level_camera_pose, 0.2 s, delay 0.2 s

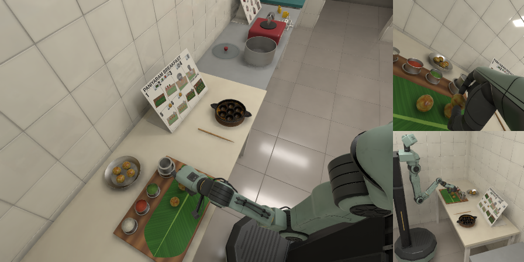R -95 861 353, -21 96 19, -69 -28 66, 19, tips 23 30 128, 23 82 131, 8 54 78, -13 51 69. Base. Camera 950, -3 80 60, 100 4 0
R476715338479596519431472566019t500500500i500500500m500500500r500500500 B500500500

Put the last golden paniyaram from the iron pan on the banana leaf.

R463719317473595517424469557015t500502499i501496498m500500501r500500501
